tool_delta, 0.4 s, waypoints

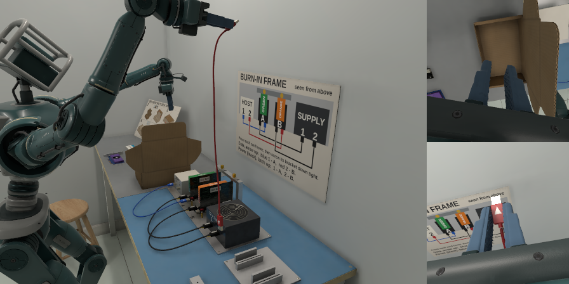R 31 -47 790, 90 18 41, 41 0 -91, 15. L -209 301 1476, 11 99 0, 5 0 -100, 19. Base. Camera 669, 0 31 95, 100 0 0

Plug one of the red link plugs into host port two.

R500498502500500500485 L501498501500500500500 B483486472
